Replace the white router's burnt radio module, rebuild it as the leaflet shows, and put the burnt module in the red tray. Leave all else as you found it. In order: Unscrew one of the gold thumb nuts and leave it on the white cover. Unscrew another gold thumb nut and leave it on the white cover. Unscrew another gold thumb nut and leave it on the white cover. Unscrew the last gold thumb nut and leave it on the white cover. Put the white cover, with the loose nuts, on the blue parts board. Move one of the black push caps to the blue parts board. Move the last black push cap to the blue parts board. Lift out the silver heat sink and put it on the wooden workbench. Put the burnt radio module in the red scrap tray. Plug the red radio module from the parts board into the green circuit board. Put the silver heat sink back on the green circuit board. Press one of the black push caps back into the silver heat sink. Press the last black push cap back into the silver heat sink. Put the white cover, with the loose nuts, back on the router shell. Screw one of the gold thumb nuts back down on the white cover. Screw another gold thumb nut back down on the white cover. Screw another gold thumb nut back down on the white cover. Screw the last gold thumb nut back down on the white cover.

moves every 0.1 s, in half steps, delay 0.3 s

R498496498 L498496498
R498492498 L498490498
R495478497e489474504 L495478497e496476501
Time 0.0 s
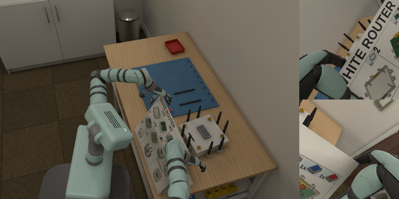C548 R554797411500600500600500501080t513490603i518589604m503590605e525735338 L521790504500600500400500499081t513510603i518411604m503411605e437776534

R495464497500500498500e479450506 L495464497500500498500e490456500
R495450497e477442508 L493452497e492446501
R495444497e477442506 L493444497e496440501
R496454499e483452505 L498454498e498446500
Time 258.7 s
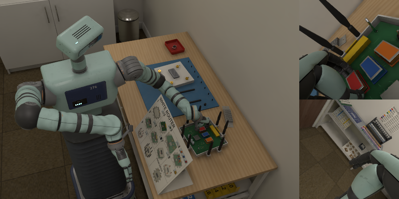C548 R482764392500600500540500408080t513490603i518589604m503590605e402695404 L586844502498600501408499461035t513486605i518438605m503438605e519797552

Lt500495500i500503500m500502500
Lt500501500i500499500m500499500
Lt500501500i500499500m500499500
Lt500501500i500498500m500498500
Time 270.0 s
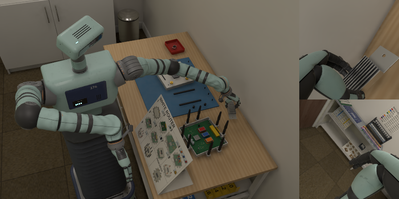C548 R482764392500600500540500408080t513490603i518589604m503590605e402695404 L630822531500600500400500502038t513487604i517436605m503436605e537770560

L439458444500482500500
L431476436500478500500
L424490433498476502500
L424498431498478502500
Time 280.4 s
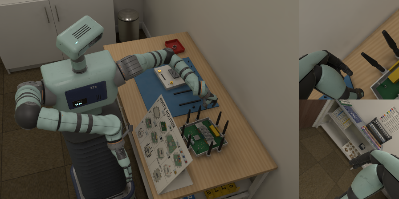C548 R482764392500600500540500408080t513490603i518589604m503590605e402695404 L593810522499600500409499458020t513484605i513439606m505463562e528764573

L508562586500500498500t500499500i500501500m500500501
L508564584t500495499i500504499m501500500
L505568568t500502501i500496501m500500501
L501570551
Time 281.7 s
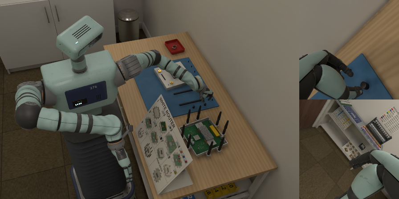C548 R482764392500600500540500408080t513490603i518589604m503590605e402695404 L597838553500600501409500459014t513479604i513442605m505464562e512775578

L498530500
L498518500
hold
hold
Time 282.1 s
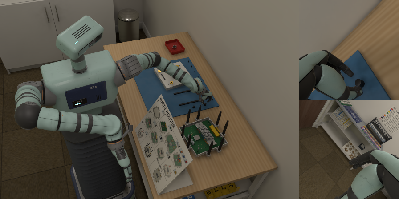C548 R482764392500600500540500408080t513490603i518589604m503590605e402695404 L597844553500600501409500459014t513479604i513442605m505464562e512778576

hold
Lt500494500i500504500
hold
Li500504500
Lt500496500i500505500
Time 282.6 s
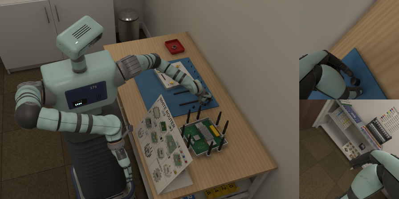C548 R482764392500600500540500408080t513490603i518589604m503590605e402695404 L597846553500600501409500459014t513479604i513442605m505464562e512779575

Lt500496500
Lt500496500i500505500
Lt500499500i500502500
Lt500496498i500506498
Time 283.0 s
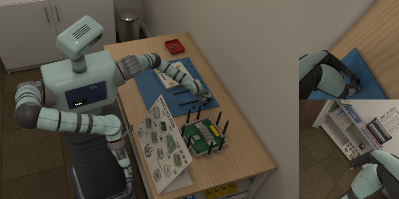C548 R482764392500600500540500408080t513490603i518589604m503590605e402695404 L597846553500600501409500459005t513473604i513447605m505464562e512779575

Lt501490496i502510496m500500498
Lt501486495i502513495m500500497
Li502511496
Lm500500497
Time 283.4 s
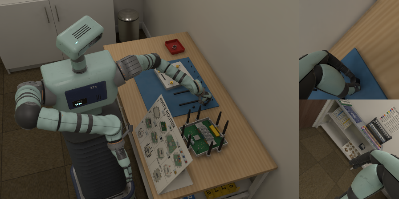C548 R482764392500600500540500408080t513490603i518589604m503590605e402695404 L597846553500600501409500459003t513472604i513450605m505464562e512779575

Lt501488496i502511496
Lm500500497
hold
L498490500
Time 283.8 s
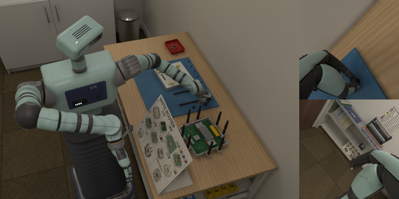C548 R482764392500600500540500408080t513490603i518589604m503590605e402695404 L597846553500600501409500459001t513471604i514450605m505463558e512779575

L498482500t502488496m500500498
L496464501e502480512
L496442499e504464520
L499430484m500499498
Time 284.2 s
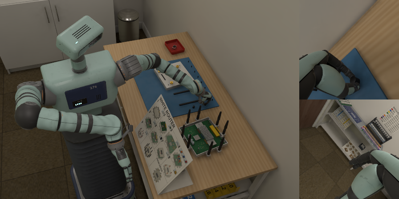C548 R482764392500600500540500408080t513490603i518589604m503590605e402695404 L597845553500600500409500459001t513471604i514450605m505463556e512778576

L499428462498504500500
L499434439500508500500
L498440423500508500500
L498446415500508500500
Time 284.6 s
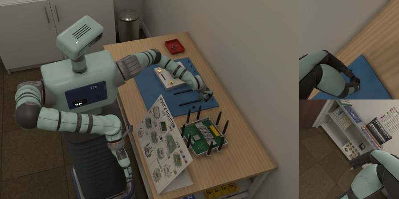C548 R482764392500600500540500408080t513490603i518589604m503590605e402695404 L597833550500600500409500460002t513471604i514450605m505463554e513771579

L499448411500508500500
L499454409500510500500
L497464407500510502500
L496476403500510502500e557494455
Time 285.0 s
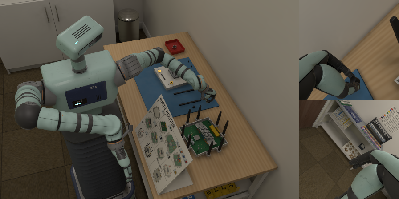C548 R482764392500600500540500408080t513490603i518589604m503590605e402695404 L597820533501600501406501465002t513471604i514450605m505462553e521769575

L498488401498510500500
L498502401498510500500
L498514403500510500500
L496524405500510500500
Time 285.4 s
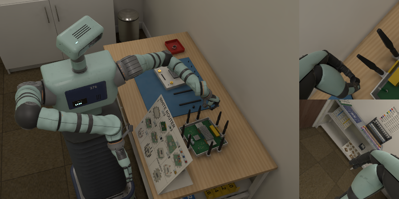C548 R482764392500600500540500408080t513490603i518589604m503590605e402695404 L597814512500600501404500473002t513471604i514450605m505462553e533769566

L497530407498510500500
L496540415498510500500
L495552430498508498500
L495554452498506498500
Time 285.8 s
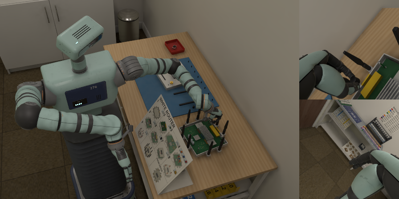C548 R483764392500600500540500408080t513490603i518589604m503590605e402695404 L597819490500600502402500480002t513471604i514450605m505462553e542774551

L496544478
L495526497
L496508503
hold
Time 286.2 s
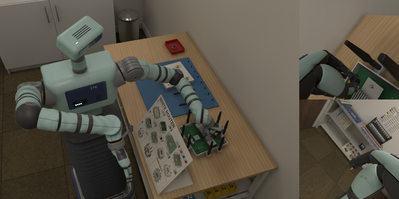C548 R483764392500600500540500408080t513490603i518589604m503590605e402695404 L597830477500600501401500484002t513471604i514450605m505462553e542781541

hold
hold
L496504503500500498500
L496512503499500494500
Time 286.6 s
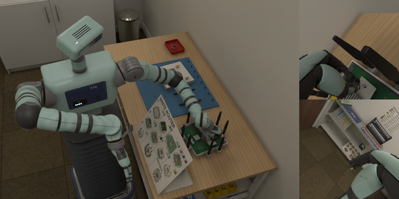C548 R482764392500600500540500408080t513490603i518589604m503590605e402695404 L597833477500600501401500485002t513471604i514450605m505462553e542782541

L496518503499500492500
L494518503500500492500
L496516503
L498514502500500498500
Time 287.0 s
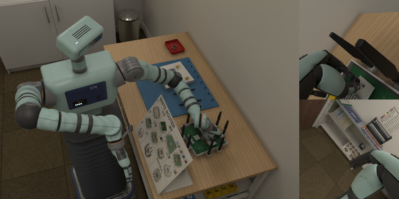C548 R482764392500600500540500408080t513490603i518589604m503590605e402695404 L597836477504600500401504485002t513471604i514450605m505462553e541783541

L498508500
L498504500
hold
hold
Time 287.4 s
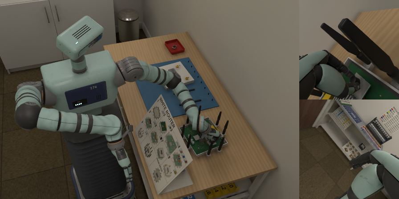C548 R482764392500600500540500408080t513490603i518589604m503590605e402695404 L597840477506600500401506485002t513471604i514450605m505462553e540785541

Lt503488496
hold
Lt502491497i501508497
Lt500497499i500503499
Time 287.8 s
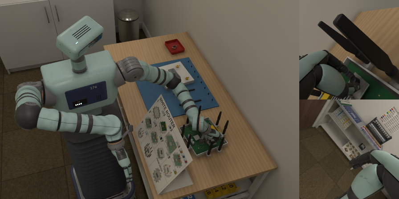C548 R482764392500600500540500408080t513490603i518589604m503590605e402695404 L597840477506600500401506485002t513471604i514450605m505462553e539785541

Lt499500500i500499500
Lt499501500i500499500
Lt499502500i500498500
Lt500503500i500498500
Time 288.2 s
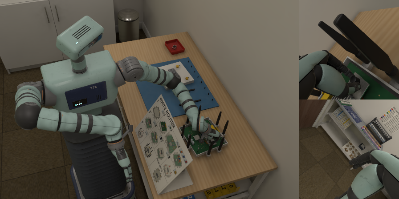C548 R482764392500600500540500408080t513490603i518589604m503590605e402695404 L597840477506600500401506485003t514472604i513449605m505462553e539785541

Lt500506500i500495500m500500501
Lt500506500i500495500m500501504
Lm500500505
Li499498500m500500505
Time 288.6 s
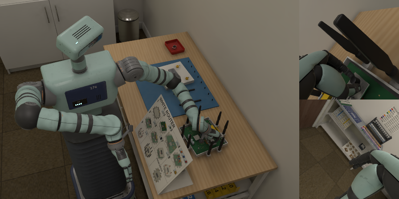C548 R482764392500600500540500408080t513490603i518589604m503590605e402695404 L597840477506600500401506485010t513476604i514445605m505462554e539785541

L496494501i499499500m500500505
L498484500m500500502
L498474502501500504500m500500502
L500470500500500508500m500500502
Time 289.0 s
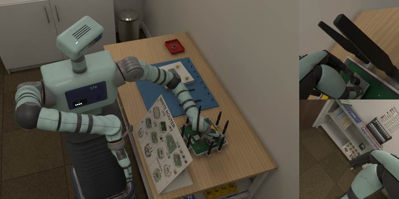C548 R482764392500600500540500408080t513490603i518589604m503590605e402695404 L597840477506600500401506485014t513479604i513442605m505463559e539785541

L502474500500500510500e514484497
L500482500499500506500
hold
hold
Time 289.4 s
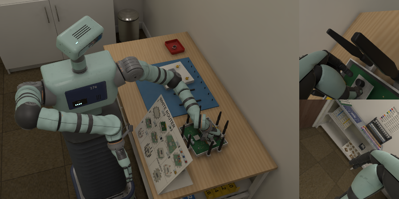C548 R482764392500600500540500408080t513490603i518589604m503590605e402695404 L597835477501600500401501485014t513479604i513442605m505463562e541782541

hold
Lt500496500i500504500
hold
Lt500496500i500504500
Lt500497500i500504500
Lt499497500i500504500
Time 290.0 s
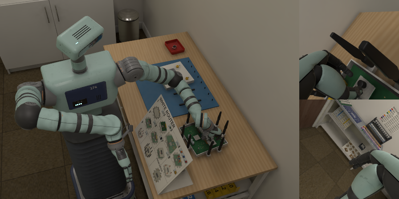C548 R482764392500600500540500408080t513490603i518589604m503590605e402695404 L597834477500600500401500485012t513478604i513443605m505463562e542782541

Lt500497500i501505500
Lt500497500i501505500
Lt500497500i500505500
Lt500497500i500505500
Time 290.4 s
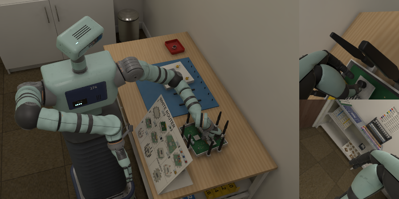C548 R482764392500600500540500408080t513490603i518589604m503590605e402695404 L597834477500600500401500485005t513474604i513448605m505463562e542782541

Lt500496500i501505500
Lt500496500i501505499
Lt500496500
L498500500t500496500i500502500
